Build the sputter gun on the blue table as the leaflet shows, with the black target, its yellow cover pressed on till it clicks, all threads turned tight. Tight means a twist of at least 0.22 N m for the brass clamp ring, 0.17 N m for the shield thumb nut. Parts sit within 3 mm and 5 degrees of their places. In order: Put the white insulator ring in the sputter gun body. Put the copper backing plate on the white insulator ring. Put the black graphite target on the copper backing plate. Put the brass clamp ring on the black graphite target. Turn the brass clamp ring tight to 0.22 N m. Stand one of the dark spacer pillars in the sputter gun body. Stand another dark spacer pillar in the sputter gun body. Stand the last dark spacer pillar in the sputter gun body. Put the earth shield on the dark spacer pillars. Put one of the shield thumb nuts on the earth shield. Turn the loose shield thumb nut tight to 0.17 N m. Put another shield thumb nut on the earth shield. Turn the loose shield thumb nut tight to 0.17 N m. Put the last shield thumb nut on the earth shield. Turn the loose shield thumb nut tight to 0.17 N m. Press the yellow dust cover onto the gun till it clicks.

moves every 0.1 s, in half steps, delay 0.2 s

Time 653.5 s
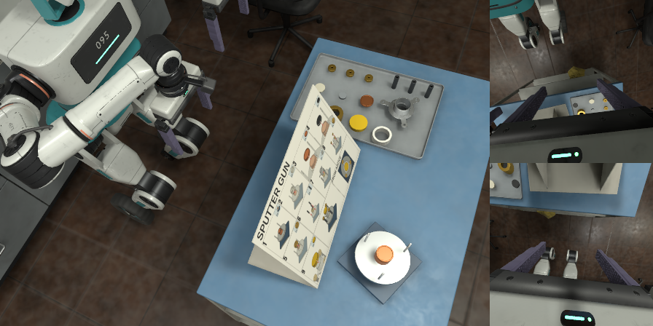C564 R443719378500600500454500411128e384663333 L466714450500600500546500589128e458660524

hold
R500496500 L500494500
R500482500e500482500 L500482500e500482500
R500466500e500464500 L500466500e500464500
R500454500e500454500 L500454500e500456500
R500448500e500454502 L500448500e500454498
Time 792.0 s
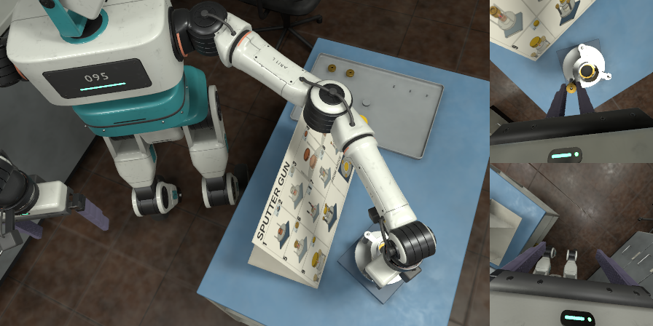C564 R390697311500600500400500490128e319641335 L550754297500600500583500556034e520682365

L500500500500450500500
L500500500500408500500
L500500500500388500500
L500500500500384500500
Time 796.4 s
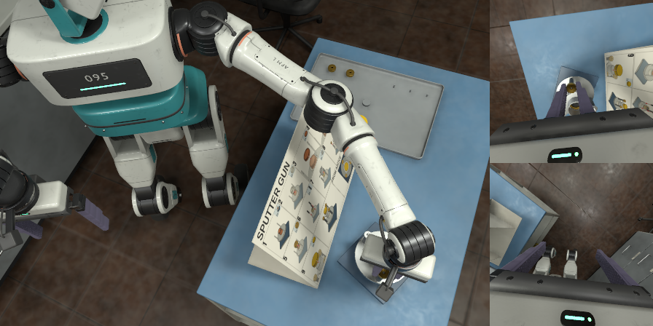C564 R390697311500600500400500490128e319641335 L550754297500600500412500547024e520683366

L500500500500616500500
L500500500500616500500
L502500500500610500500
L502500500500602500500
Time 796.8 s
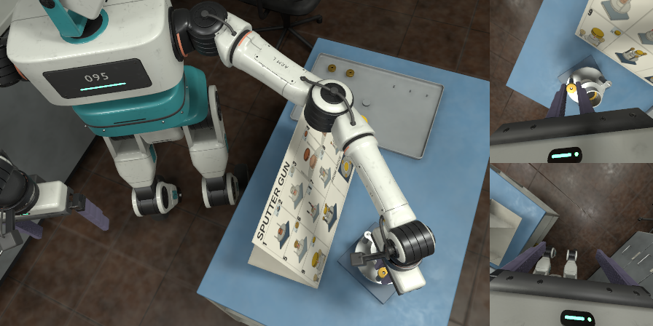C564 R390697311500600500400500490128e319641335 L550754297500600500491500600024e520683366

L500500500500592500500
L500500500500584500500
L500500500500572500500
L500500500500556500500
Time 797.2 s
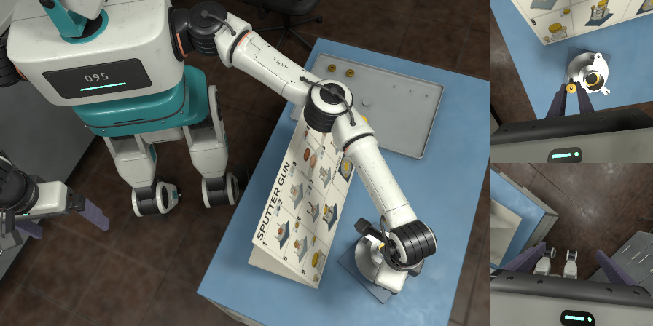C564 R390697311500600500400500490128e319641335 L550754296500600500560500580024e520682365

L500500500500532498500
hold
L500500502500502500500
hold
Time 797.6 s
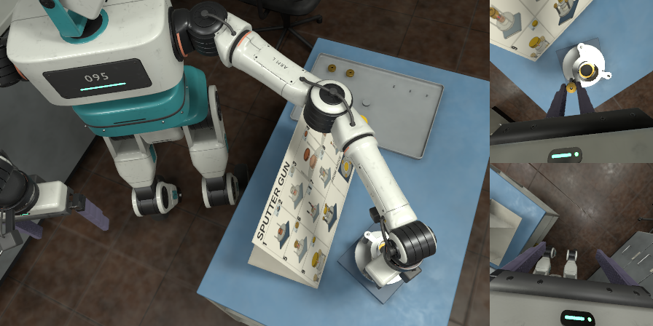C564 R390697311500600500400500490128e319641335 L550754296500600500583500556024e520682365

hold
L500500500500500500510
L500500500500500500508
hold
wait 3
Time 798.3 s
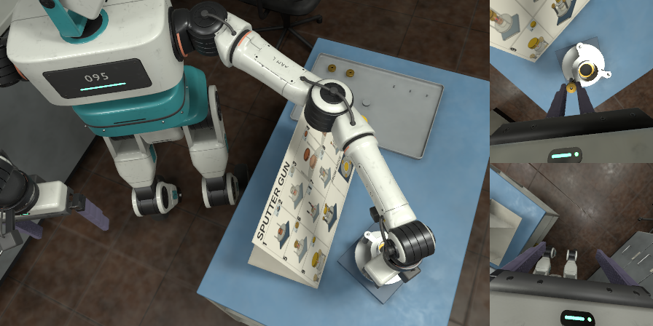C564 R390697311500600500400500490128e319641335 L550754296500600500583500555032e520682366

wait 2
L500482500
L500460504500498500500
L502432516500492500500
L504418534500482500513
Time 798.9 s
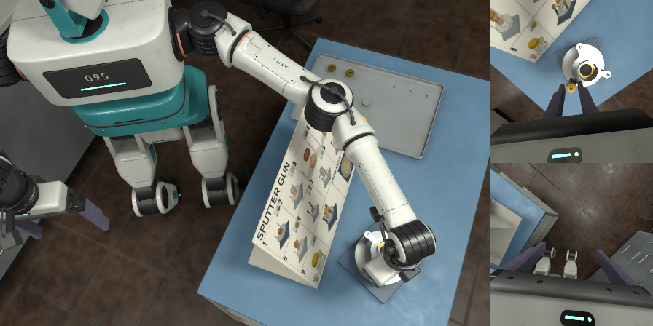C564 R390698311500600500400500490128e319641335 L550751297500600500583500555032e521681366

L508444570500464502500
L512484601500448502500
L514512619502440502500
L513522625502438502500
